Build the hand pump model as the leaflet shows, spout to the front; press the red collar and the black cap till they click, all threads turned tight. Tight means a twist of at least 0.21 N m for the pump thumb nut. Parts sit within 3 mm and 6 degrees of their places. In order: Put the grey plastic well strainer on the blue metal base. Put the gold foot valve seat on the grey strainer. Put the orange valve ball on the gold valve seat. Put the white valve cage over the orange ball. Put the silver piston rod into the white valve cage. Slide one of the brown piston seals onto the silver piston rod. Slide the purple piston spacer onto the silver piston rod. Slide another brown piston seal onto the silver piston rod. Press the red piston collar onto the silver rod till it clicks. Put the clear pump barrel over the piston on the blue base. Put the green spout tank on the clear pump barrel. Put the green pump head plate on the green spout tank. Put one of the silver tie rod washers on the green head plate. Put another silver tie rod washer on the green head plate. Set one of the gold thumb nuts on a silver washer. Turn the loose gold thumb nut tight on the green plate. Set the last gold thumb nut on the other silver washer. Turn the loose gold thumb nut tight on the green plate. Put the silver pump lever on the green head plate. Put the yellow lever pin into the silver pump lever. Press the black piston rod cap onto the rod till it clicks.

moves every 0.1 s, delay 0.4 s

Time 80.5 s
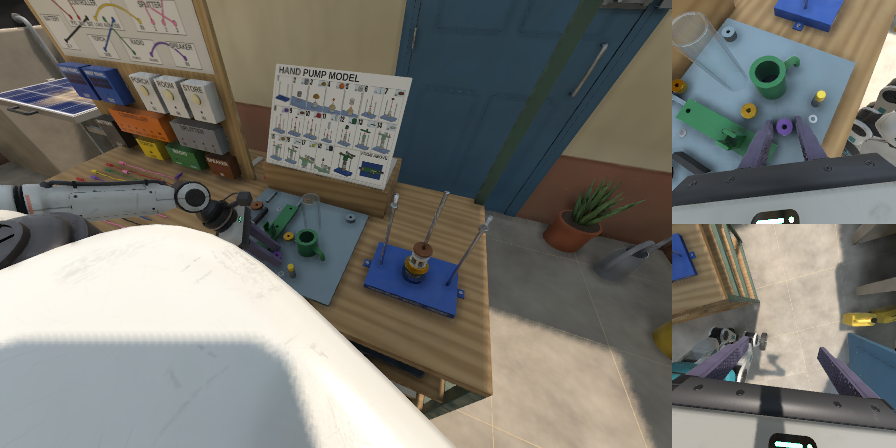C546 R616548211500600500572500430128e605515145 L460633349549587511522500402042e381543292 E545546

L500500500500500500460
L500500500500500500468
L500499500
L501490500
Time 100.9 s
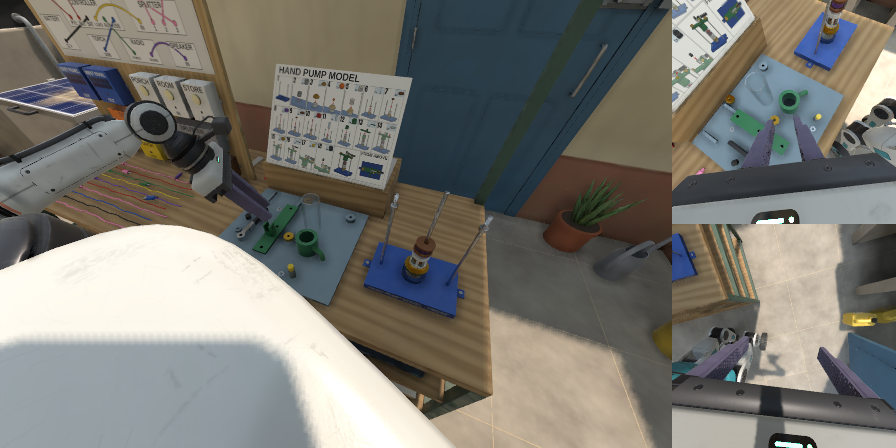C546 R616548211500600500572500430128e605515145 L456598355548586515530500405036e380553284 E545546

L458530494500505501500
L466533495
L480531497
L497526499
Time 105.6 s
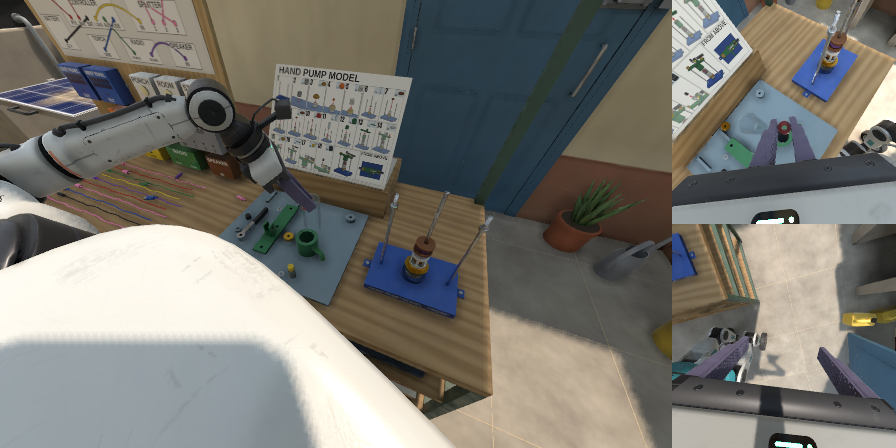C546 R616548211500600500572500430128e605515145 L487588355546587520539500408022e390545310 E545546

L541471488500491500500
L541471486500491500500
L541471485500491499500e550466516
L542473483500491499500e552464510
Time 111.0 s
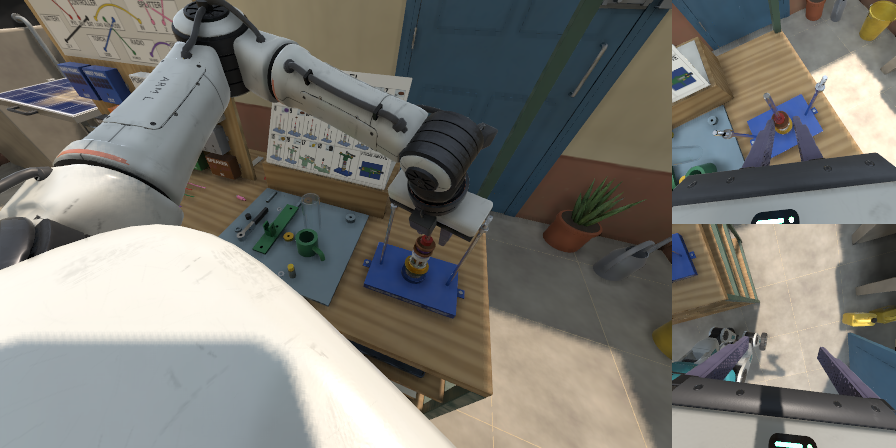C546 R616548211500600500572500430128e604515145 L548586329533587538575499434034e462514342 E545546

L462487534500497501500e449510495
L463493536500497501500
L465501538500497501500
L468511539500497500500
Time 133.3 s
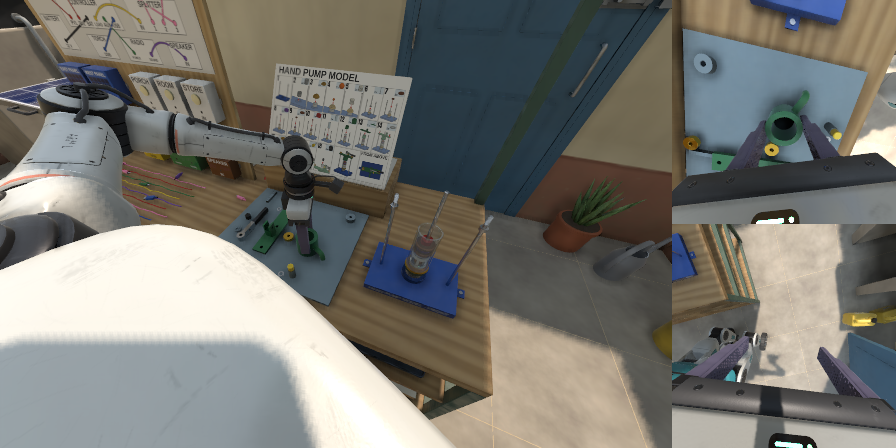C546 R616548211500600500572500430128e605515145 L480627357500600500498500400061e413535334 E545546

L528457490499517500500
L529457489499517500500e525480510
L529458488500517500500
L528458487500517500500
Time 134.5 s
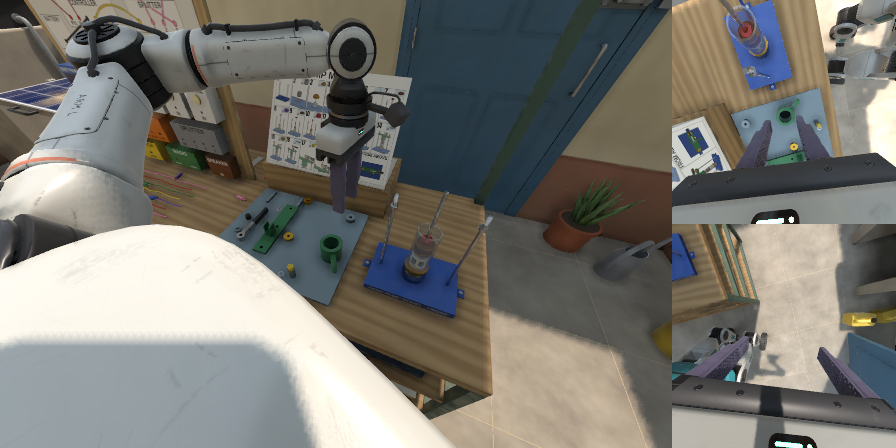C546 R616548211500600500572500430128e605515145 L505583347500600500450500413035e430520340 E545546

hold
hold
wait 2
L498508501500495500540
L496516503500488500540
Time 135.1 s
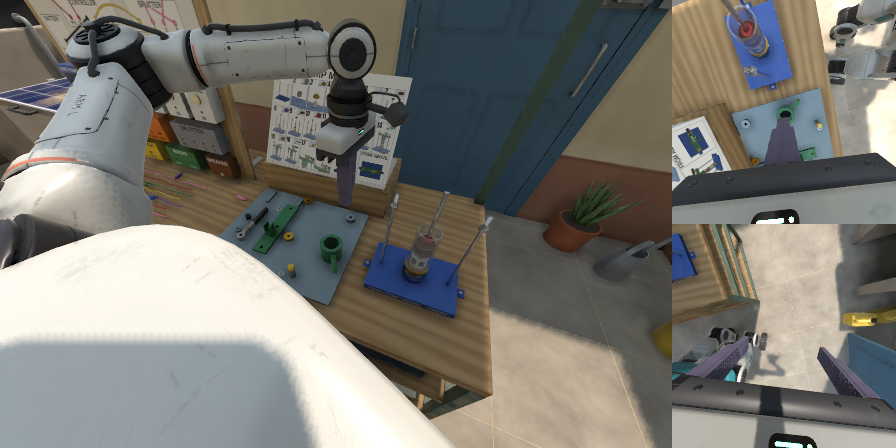C546 R616548211500600500572500430128e605515145 L505583347500600500450500413000e430520340 E545546

L494522504500478500540
L493524504500471500540
L493524504500467500540
L493524504500466500500
L493524504500466500500e496505499
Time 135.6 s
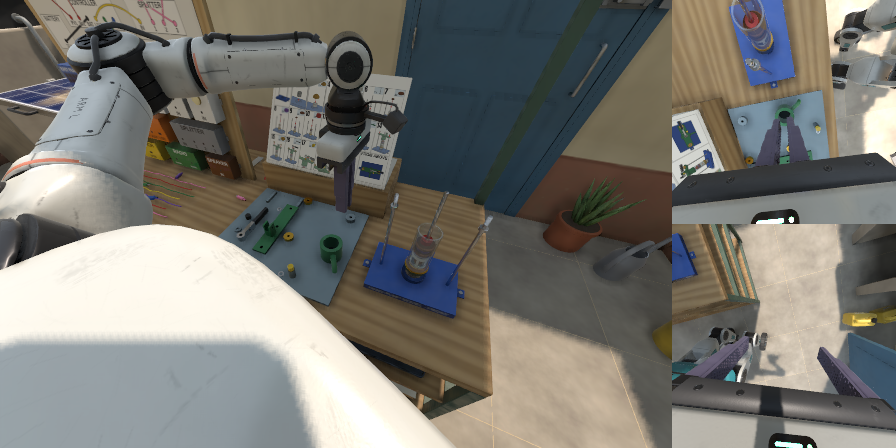C546 R616548211500600500572500430128e605515145 L504587348500600500462500408023e429522340 E545546

L493524504500466500500e496505499
L493524504500466500500e495506499
L493525503500466500500e495506499
L495525503501466500500
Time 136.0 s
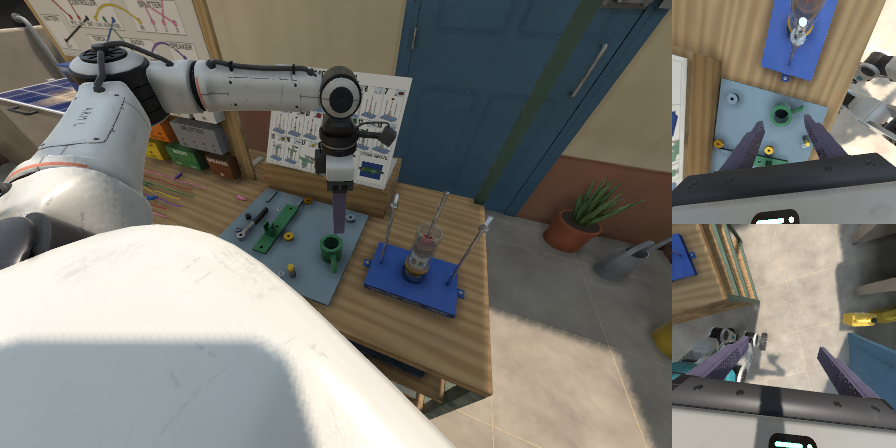C546 R616548211500600500572500430128e605515145 L501598350500600500510500401074e427526340 E545546

L496524503500468500500
L497523502500477500500
L498521501500486499500
L500515500501493499500
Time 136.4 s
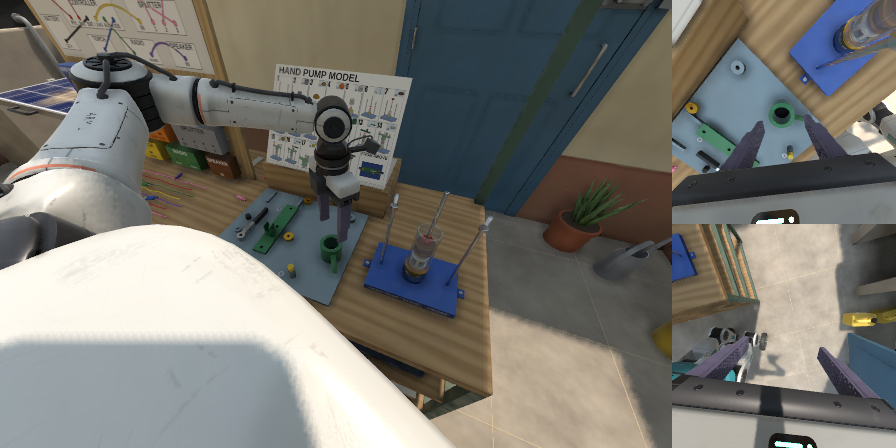C546 R616548211500600500572500430128e605515145 L498609351500600500558500419074e425528339 E545546

L500508500
L500503499
L500502500
L500501500
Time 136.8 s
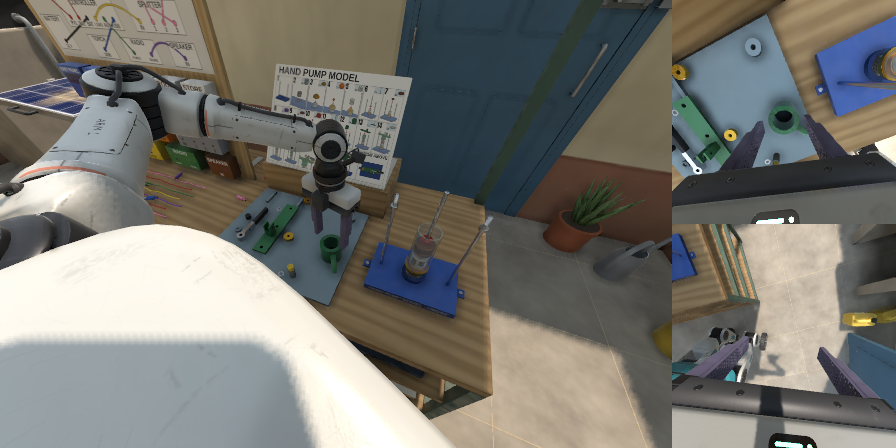C546 R616548211500600500572500430128e605515145 L497618352500600500580500440074e425531340 E545546

hold
hold
L500506500
L500513500
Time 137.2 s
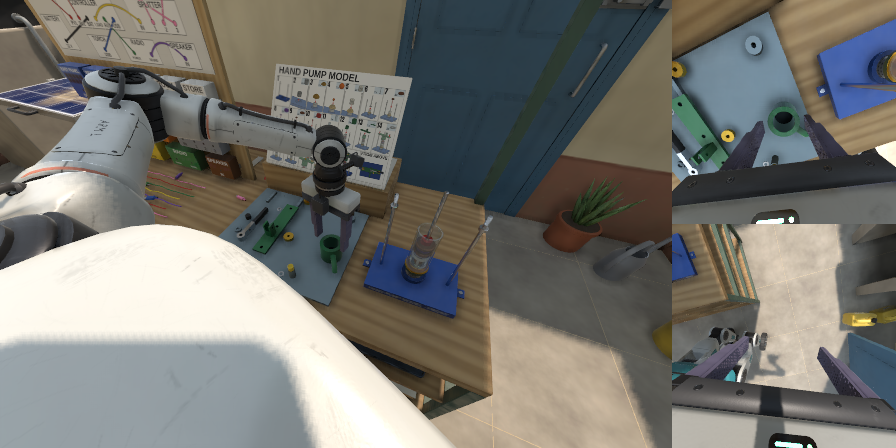C546 R616548211500600500572500430128e605515145 L497620352500600500581500441074e425532340 E545546

L500516500
L500514500
L500511500500500500500
L500508500
hold
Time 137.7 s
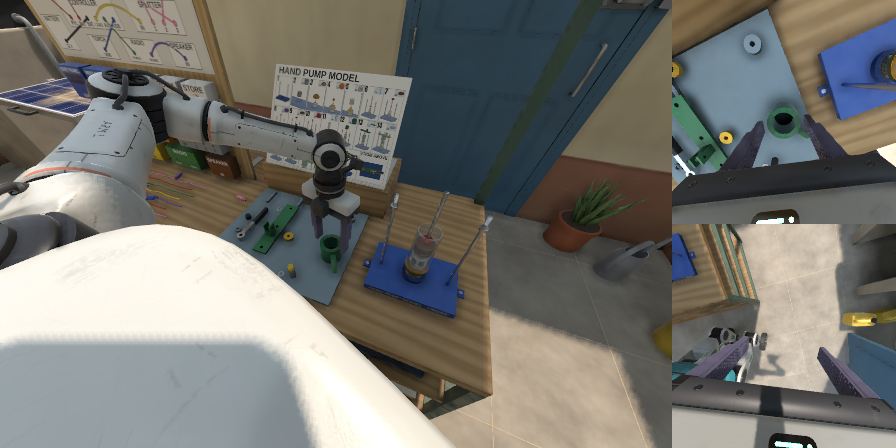C546 R616548211500600500572500430128e605515145 L497623352500600500581500441074e426532340 E545546

L500501500
L500500500500500500460
L500500500500500500460
L500500500500500500460
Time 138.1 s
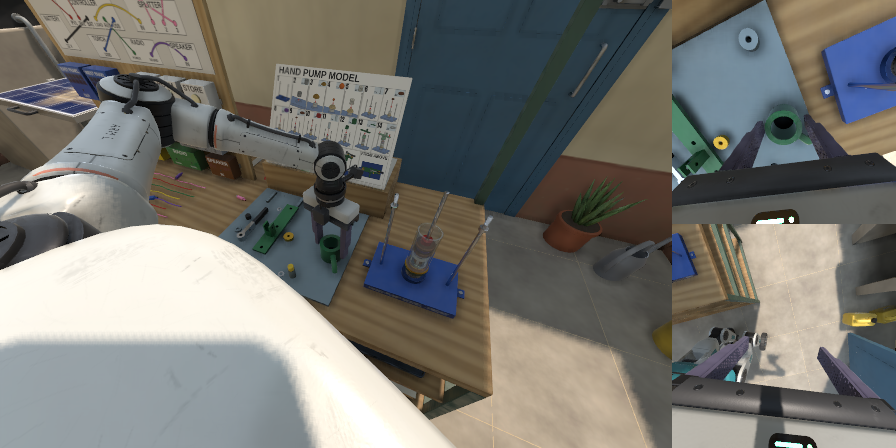C546 R616548211500600500572500430128e605515145 L497628352500600500581500441074e427534341 E545546

L500500500500500500460
L500500500500500500490
L500500500500500500490
L500499500500500500490
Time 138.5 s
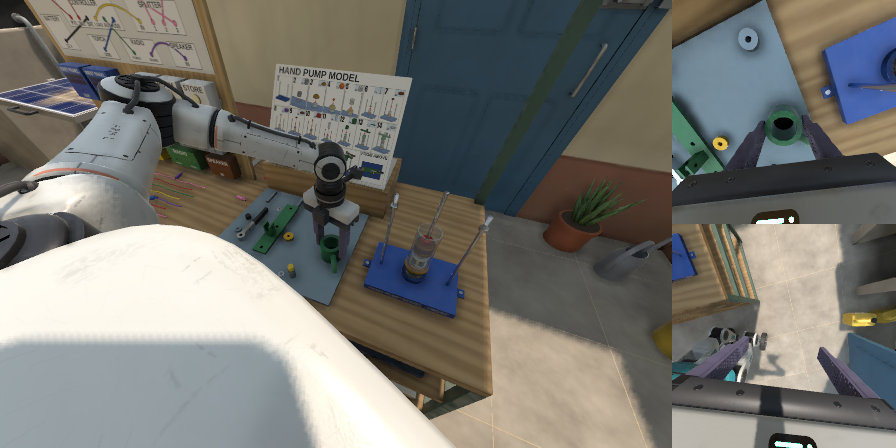C546 R616548211500600500572500430128e605515145 L497628352500600500581500441061e427534341 E545546

L501491499
L503479498500501500500e499491499
L510467493500503500500
L516459487500505500500
L520456483500508501500
L521456481499510501500
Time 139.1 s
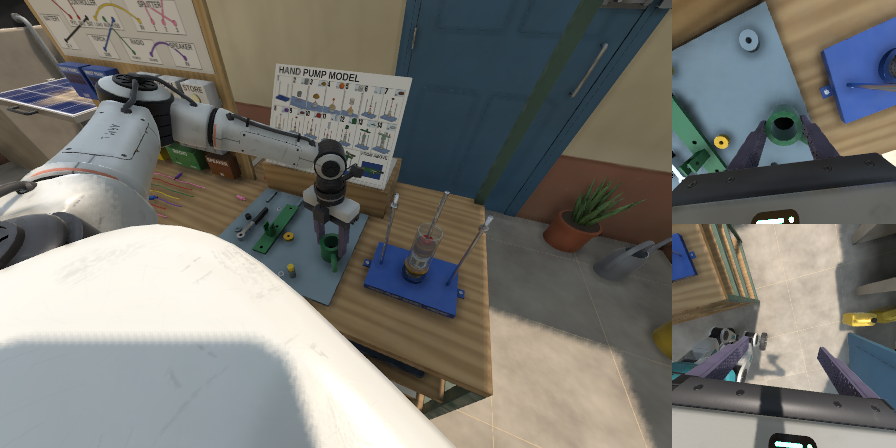C546 R616548211500600500572500430128e605515145 L497626352500600500581500441061e427534341 E545546

L521456479499510500500e516480502
L520457477500509500500
L520457476500510500500
L520458477499510500500
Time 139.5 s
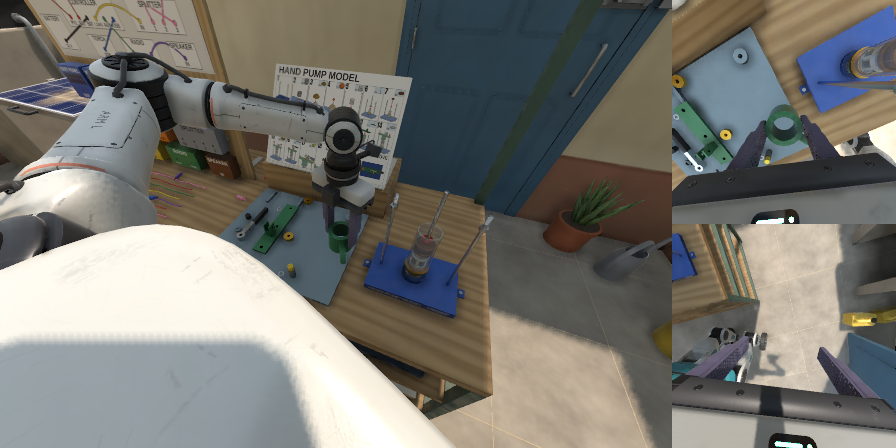C546 R616548211500600500572500430128e605515145 L504608346500600500574500433061e429528341 E545546

L522458480499510500500
L524457483500510500500
L527457489500510500500e529475495
L530457494500510500500
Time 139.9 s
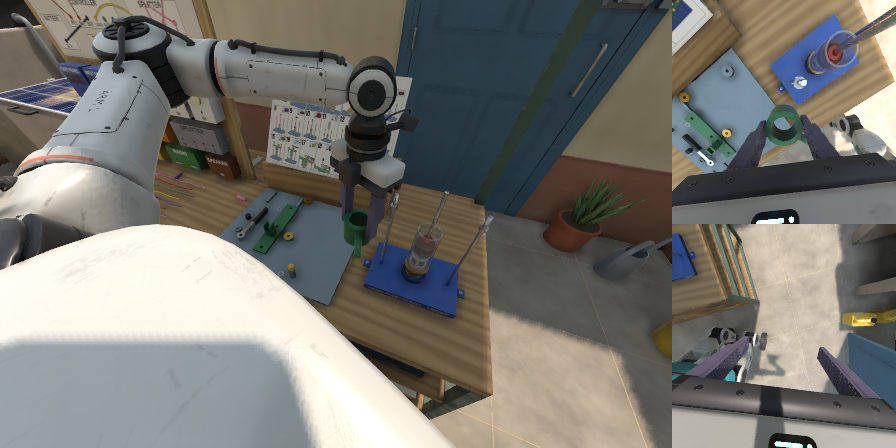C546 R616548211500600500572500430128e605515145 L513589336500600500564500423061e437520342 E545546

L532458499500509500500
L534461502500509500500
L538466506500507500500
L540473509500505499500
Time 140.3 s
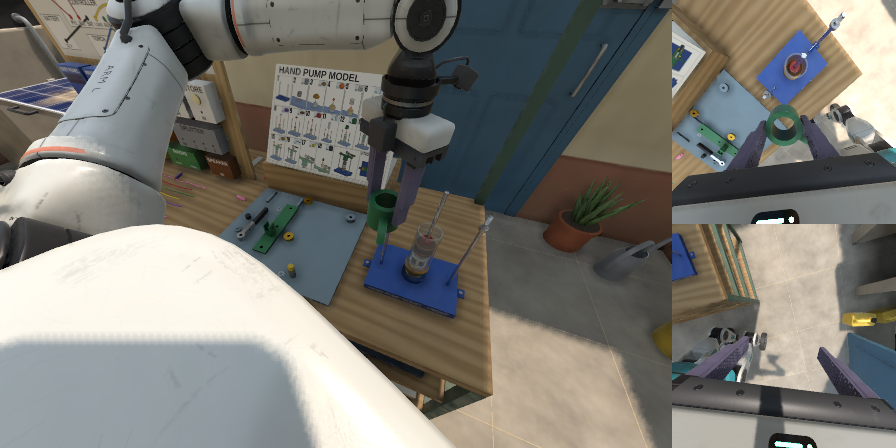C546 R616548211500600500572500430128e605515145 L524570330500600500551500414061e448510341 E545546

L537491510
L531509509e527501493
L518528507
L506540503
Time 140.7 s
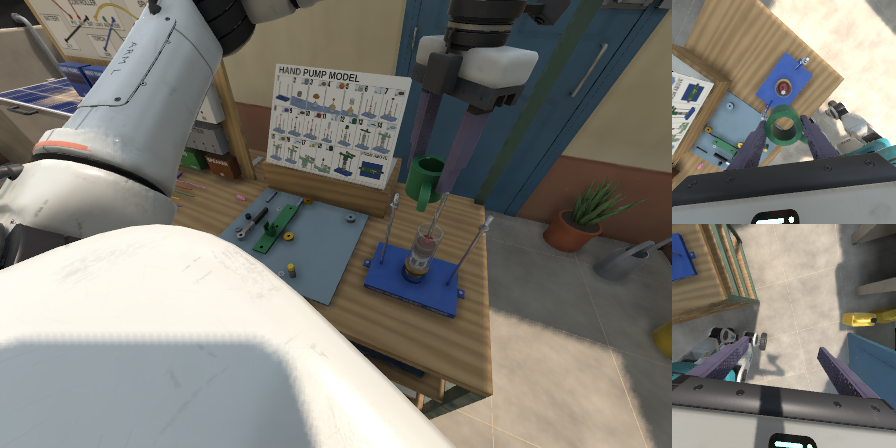C546 R616548211500600500572500430128e605515145 L540554332499600499541500409061e465503337 E545546

L499548501
L499548501
L500540500500500500500e499514506
L500527500
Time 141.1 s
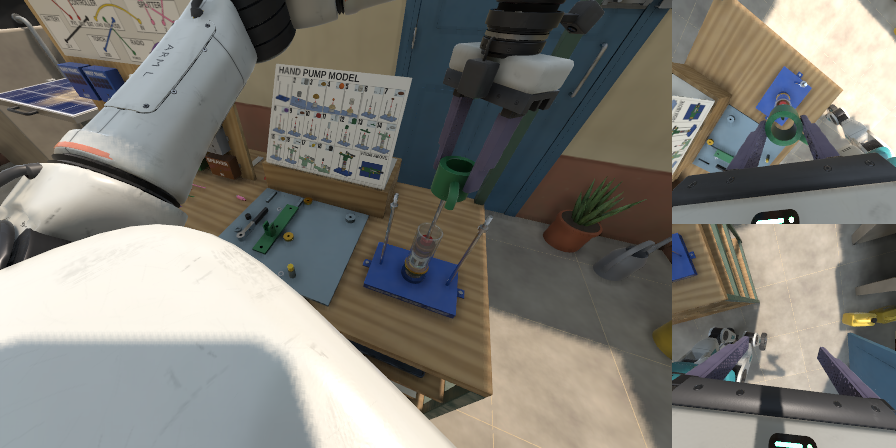C546 R616548211500600500572500430128e604515145 L550560335499600499539500408061e476504335 E545546

L499515500
L499508500
L500504500
hold
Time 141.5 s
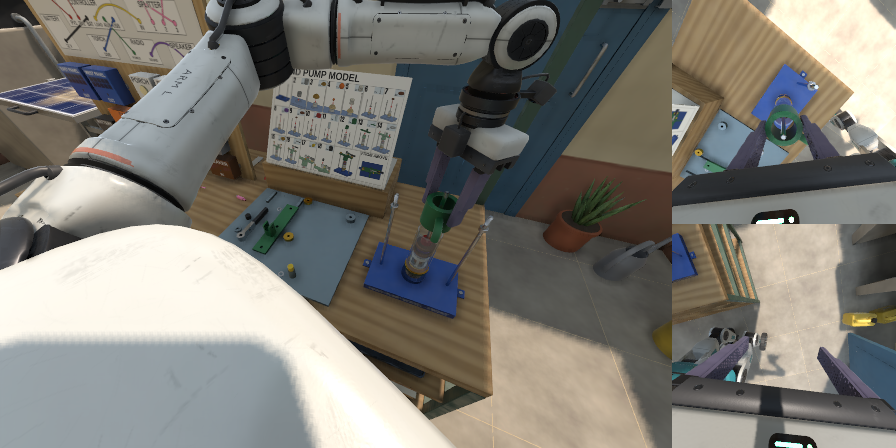C546 R616548211500600500572500430128e604515145 L550579335500600500539500408061e475512338 E545546

L500500500
hold
hold
L500504500
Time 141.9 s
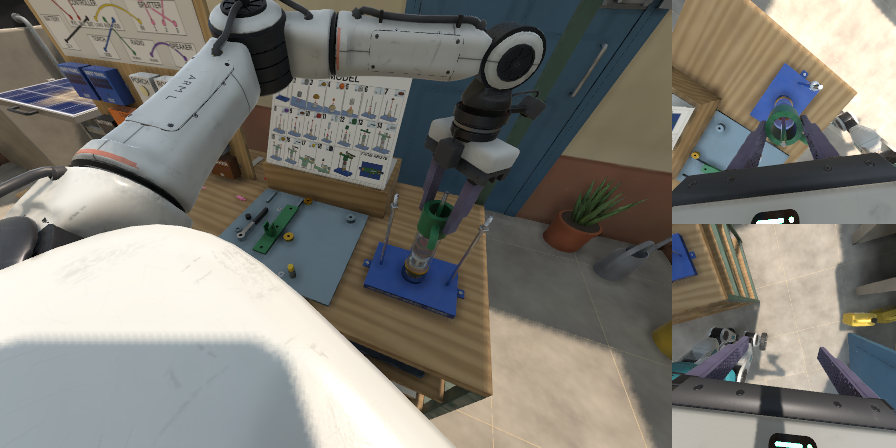C546 R616549211500600500572500430128e605515145 L550583335500600500539500408061e475514339 E545546

L499508500
L499510500
L500508500
L500505500
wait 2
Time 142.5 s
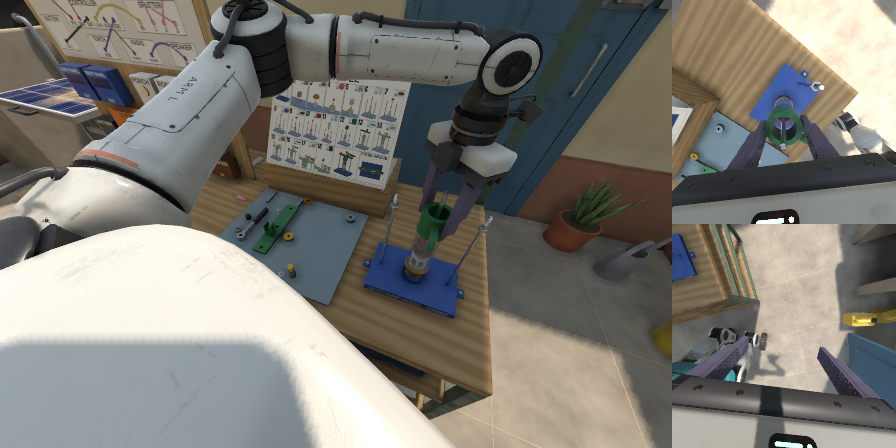C546 R616549211500600500572500430128e605515145 L550584335500600500539500408061e475515340 E545546

L500501500500500501511
hold
hold
hold
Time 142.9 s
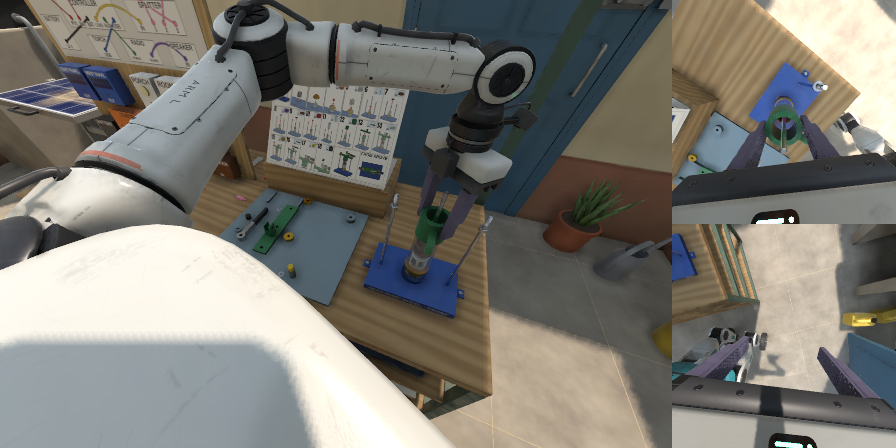C546 R616549211500600500572500430128e605515145 L550587335500600500539500408061e475516340 E545546

hold
hold
L500495500
L500486500
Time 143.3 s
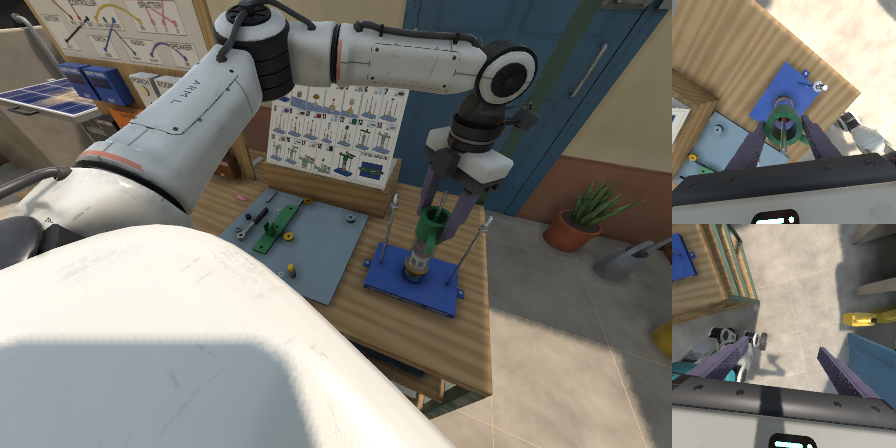C546 R616549211500600500572500430128e605515145 L550587335499600500539500408072e476516340 E545546

L499476500
L496471500e494487497
L485469502e485485499
L470471505e471487502
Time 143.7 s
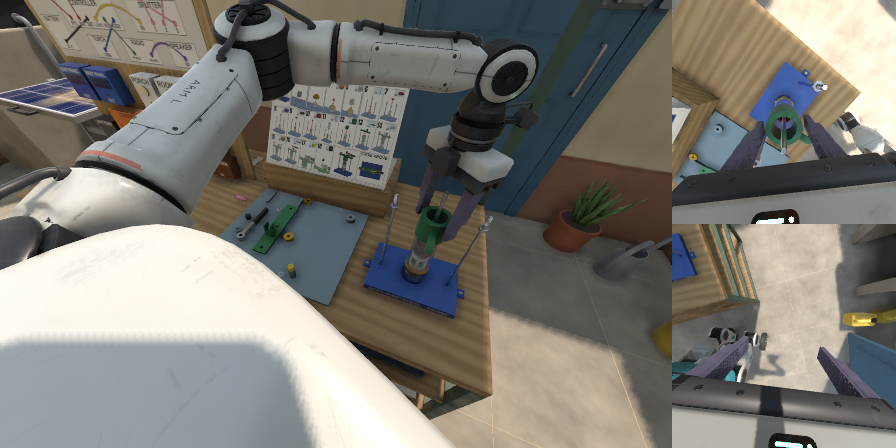C546 R616549211500600500572500430128e605515145 L550585335499600500539500408072e476516340 E545546

L459479508e460493505
L452491511500499500500e453501506
L451503514500495500500e451508506
L452514515500491500500e452513504
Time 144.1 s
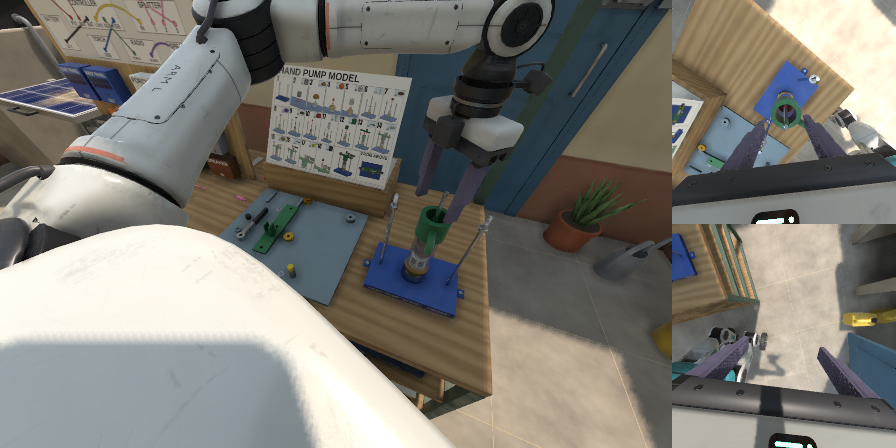C546 R616549211500600500572500430128e604515145 L545573336499600500539500408072e472510339 E545546

L454520515500489500466
L456523516500488500500
L457525516500487500500
L458526516500486500500
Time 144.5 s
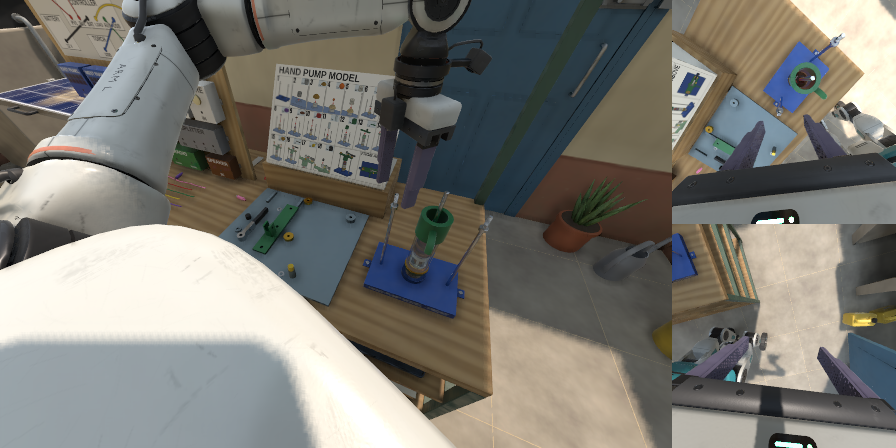C546 R616548211500600500572500430128e605515145 L525571341501600500544500410072e453510341 E545546

L458526517501487500500
L458527517501487501500
L458526516501487500500
L457525517501487500500
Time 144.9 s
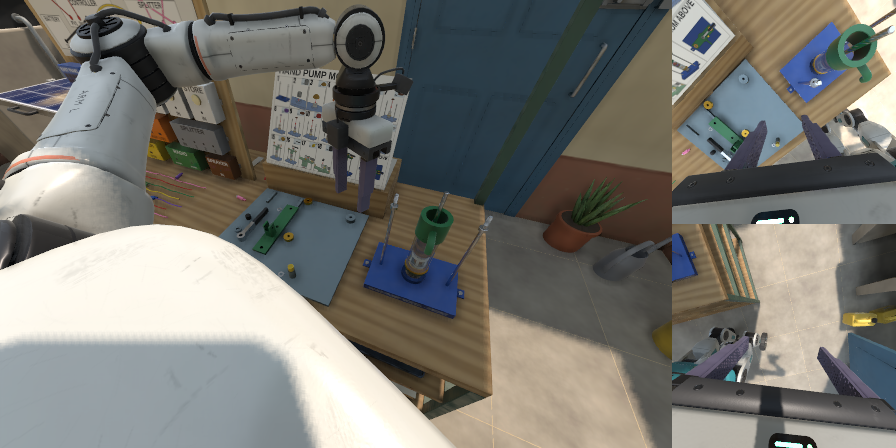C546 R616549211500600500572500430128e605515145 L506581347502600501560500420054e432519340 E545546

L457525517500487500500
L458526517500487500500
L458526517501487500500
L458527516501487500500
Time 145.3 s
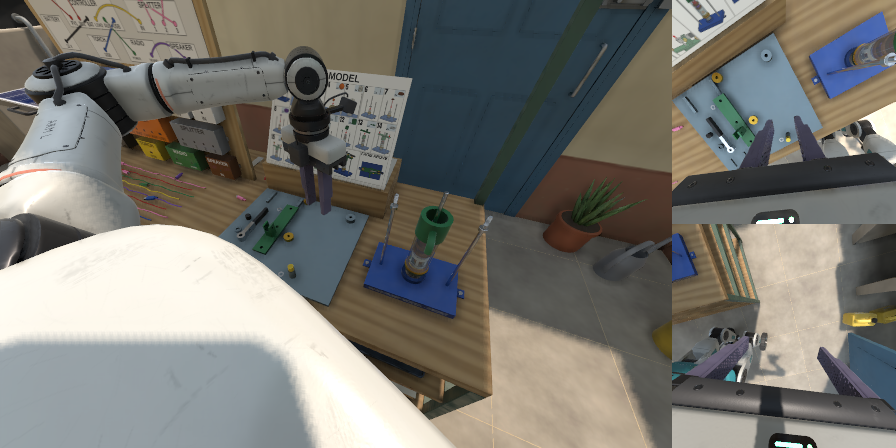C546 R616549211500600500572500430128e604515145 L487592354502600502575500434038e415528335 E545546

L459527516501488500500e478514478
L460527516501489500500e483514480
L466525513501492500500
L477520510501496500500
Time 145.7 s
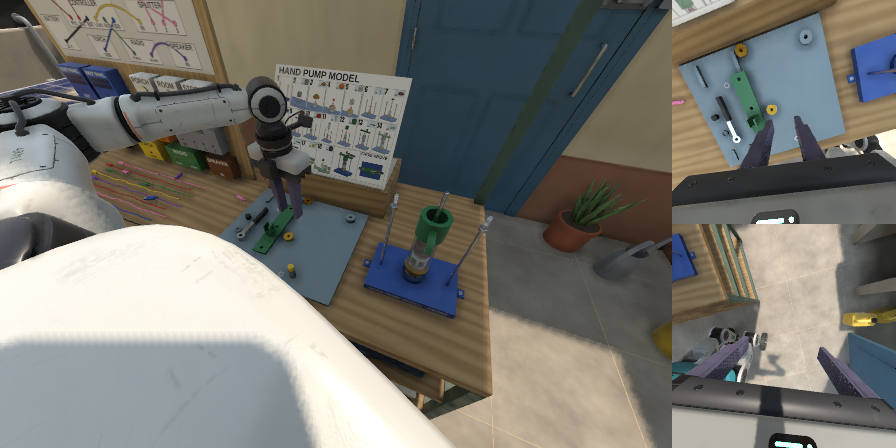C546 R616549211500600500572500430128e605515145 L469604361502600503586500450038e402536326 E545546

L486515505
L495509503
L499506501
L501503500
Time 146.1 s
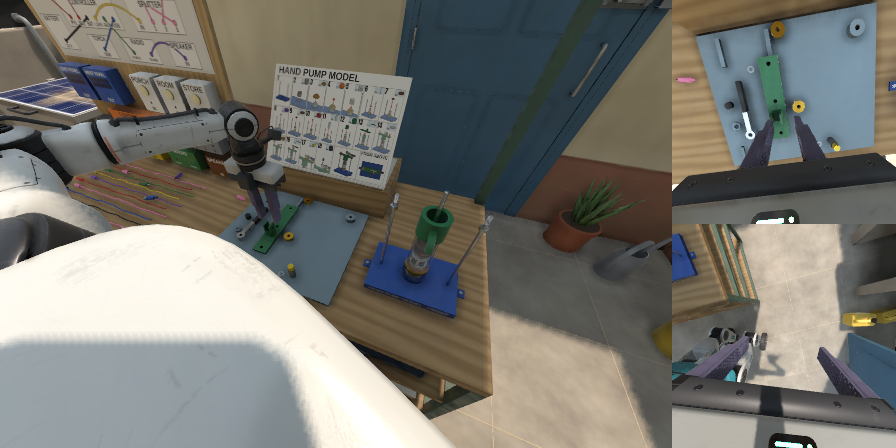C546 R616548211500600500572500430128e605515145 L453615367502600504593499462038e395541317 E545546

hold
hold
hold
L500508500
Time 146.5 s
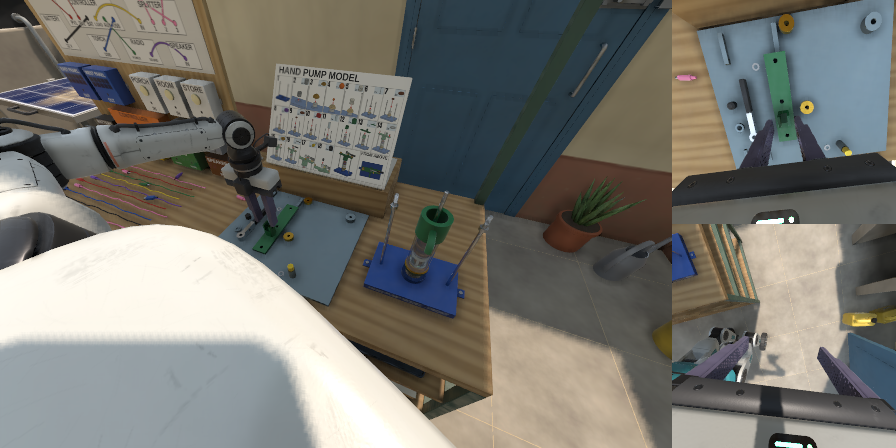C546 R616548211500600500572500430128e605515145 L451619368502600504593500463038e394542316 E545546

L500516501
L500518501
L501516501
L501513501
L500509500
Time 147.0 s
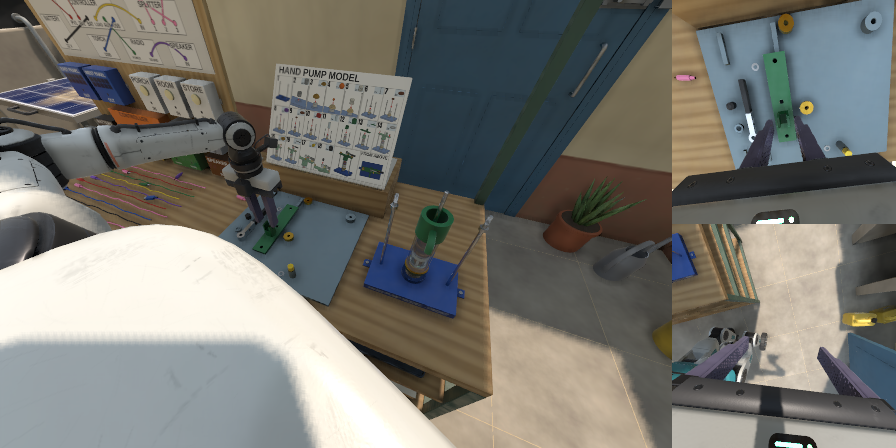C546 R616548211500600500572500430128e604515145 L451620368502600504593500463038e394541316 E545546

L500505500
hold
hold
L500499500500500500462
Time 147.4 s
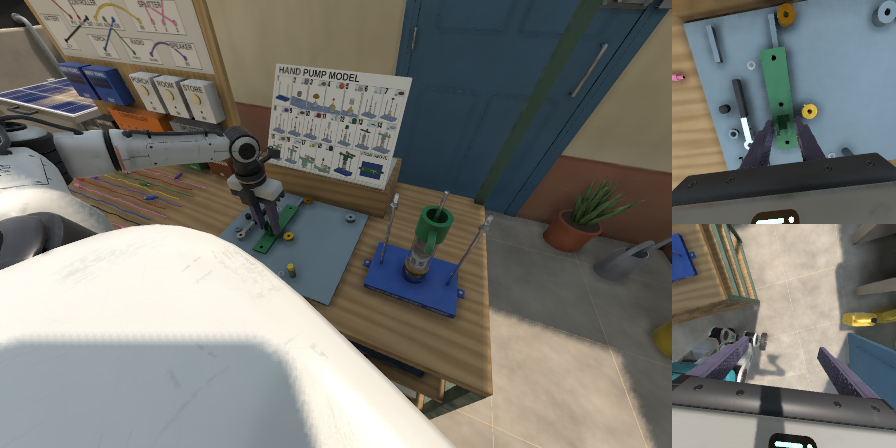C546 R616548211500600500572500430128e604515145 L451627369502600504593500463038e395541318 E545546

hold
hold
hold
hold
hold
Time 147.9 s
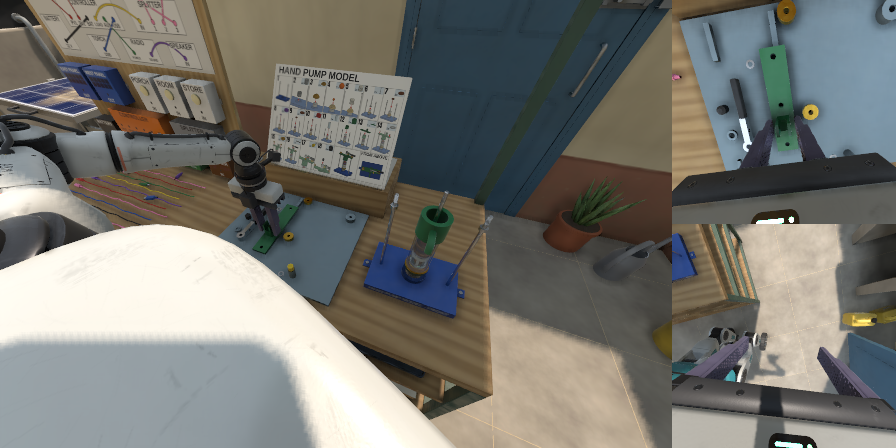C546 R616548211500600500572500430128e604515145 L451628369502600504593500463038e395540318 E545546

L500499500
L502492500
L505483498500499500500
L515474494500497500500
L526468490500493500500
L534465487500488500500
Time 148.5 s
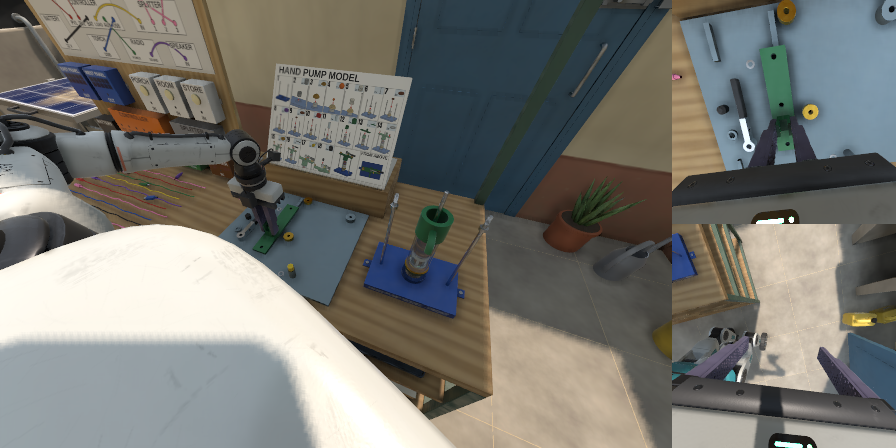C546 R616548211500600500572500430128e605515145 L451628369502600504593500463024e395540318 E545546

L536465486499485500500
L536465486499483499500
L537465485499481499500
L537466485499481499500
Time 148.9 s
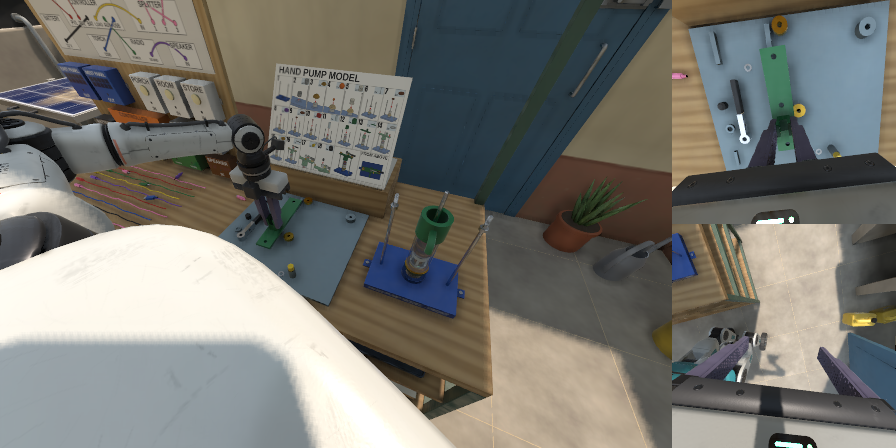C546 R616548211500600500572500430128e605515145 L457618367501600505595500468024e396540319 E545546

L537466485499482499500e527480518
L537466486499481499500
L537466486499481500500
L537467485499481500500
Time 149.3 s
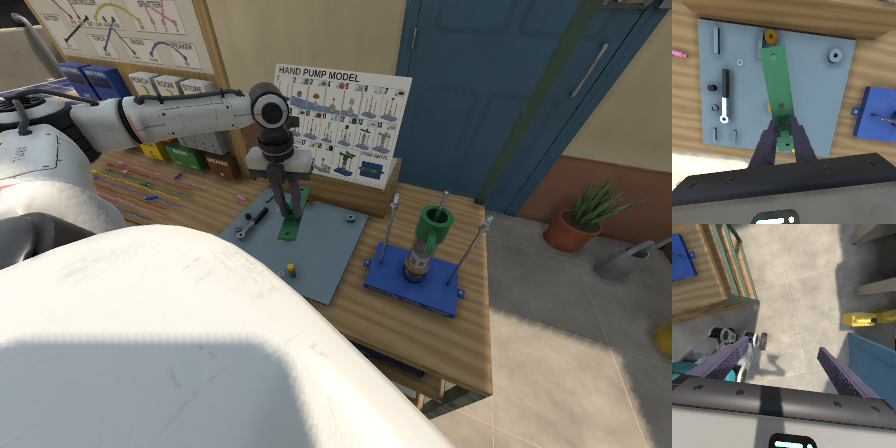C546 R616548211500600500572500430128e605515145 L473602360501600504600500493024e404535327 E545546

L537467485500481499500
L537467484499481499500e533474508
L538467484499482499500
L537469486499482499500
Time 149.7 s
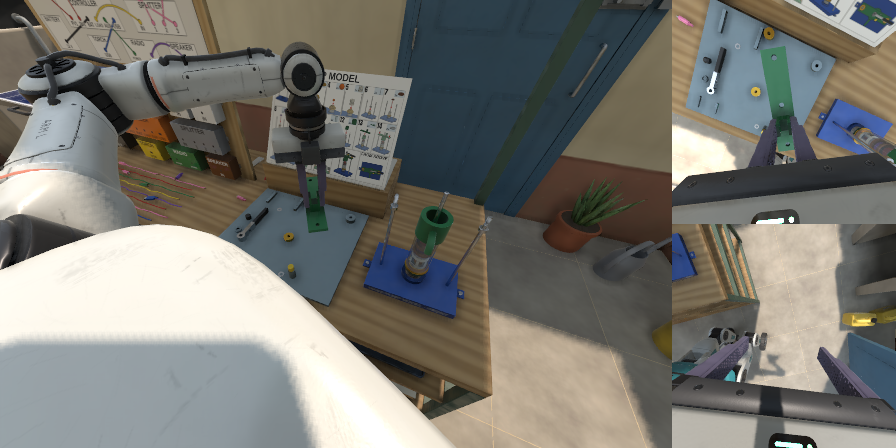C546 R616549211500600500572500430128e605515145 L489588354500600503598500521024e417527335 E545546

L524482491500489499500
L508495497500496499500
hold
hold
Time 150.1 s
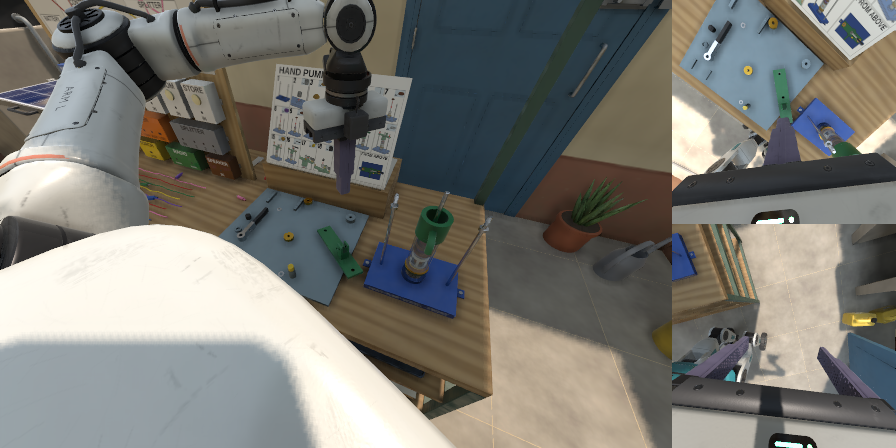C546 R616549211500600500572500430128e605515145 L506573348499600502588499547000e432516339 E545546

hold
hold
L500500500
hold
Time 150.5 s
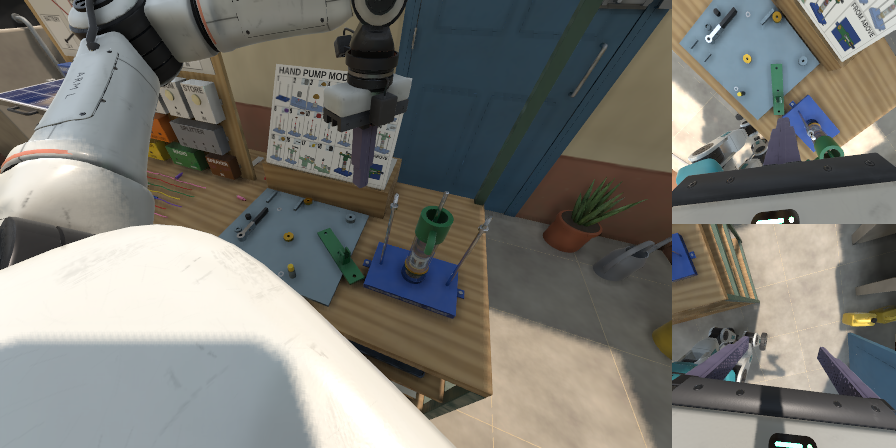C546 R616548211500600500572500430128e605515145 L512569345500600502582499557000e438512340 E545546

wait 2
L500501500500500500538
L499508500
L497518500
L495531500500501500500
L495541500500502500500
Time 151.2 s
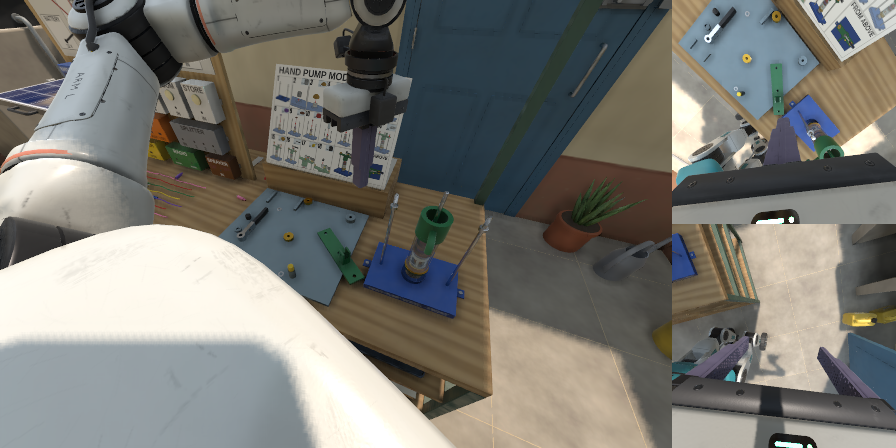C546 R616549211500600500572500430128e605515145 L512569345500600502583499556000e437512340 E545546

L494547500499503500500
L494548500499504500500e494515502
L494548500499504500500e497515502
L494547500499504500500e497515502
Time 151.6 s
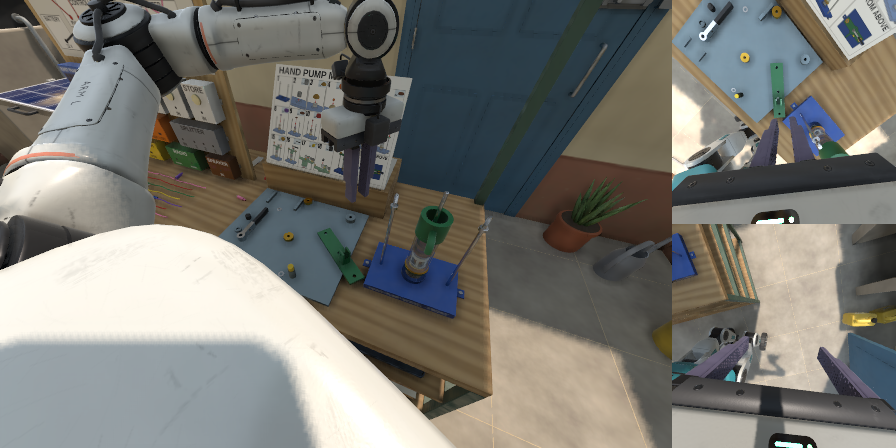C546 R616549211500600500572500430128e605515145 L510579345500600502583499556032e436516341 E545546

L494547500499504500500e499516502
L495544500500503500500e501513502
L497534500
L499523500
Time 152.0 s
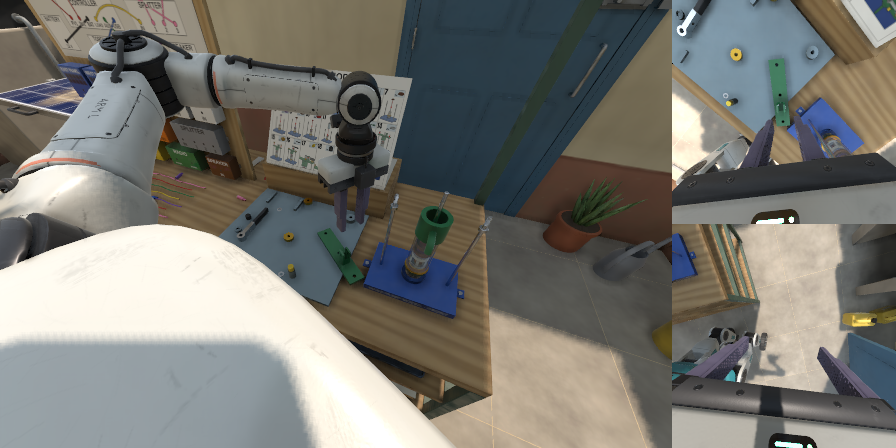C546 R616549211500600500572500430128e605515145 L508600345500600500586500551038e434523342 E545546

L499514500
L499508501
L500504500
hold
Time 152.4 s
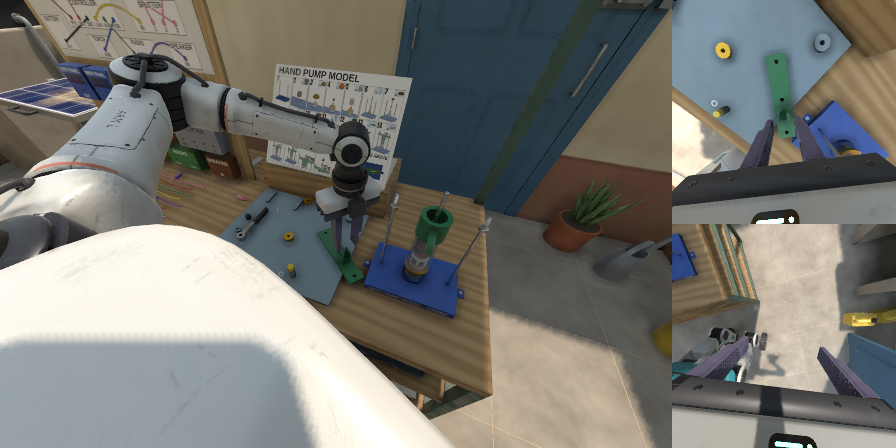C546 R616549211500600500572500430128e605515145 L506617345499600500588501548038e434528343 E545546

L500500500
hold
hold
L500508500
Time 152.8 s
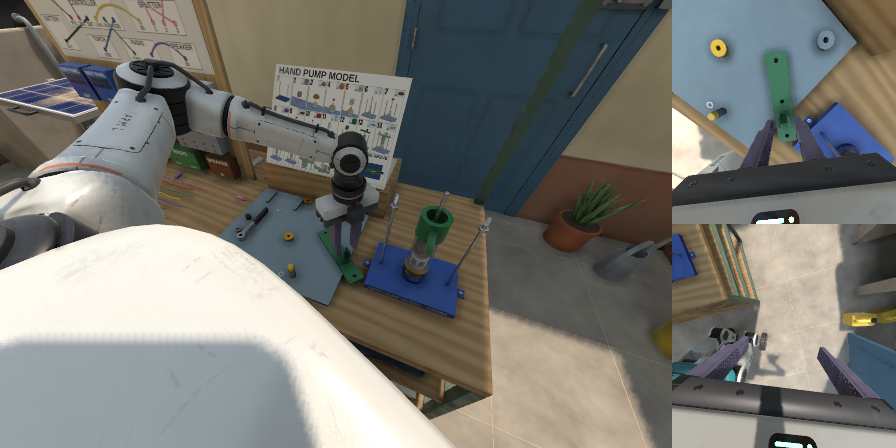C546 R616549211500600500572500430128e605515145 L506620345499600500588501548038e435530343 E545546

L500516500
L500518500
L500515500
L500512500500501499500
L500509500
L500505500
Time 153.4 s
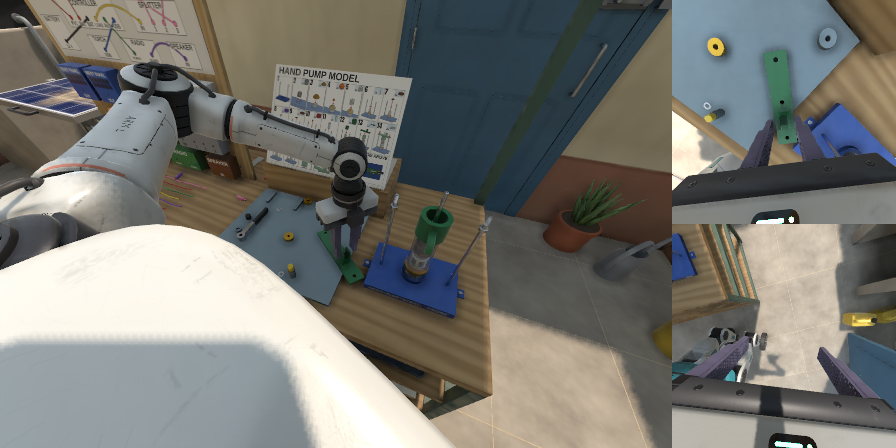C546 R616549211500600500572500430128e605515145 L506623345499600500588501548038e435531343 E545546

hold
hold
L500500500500500500462
hold
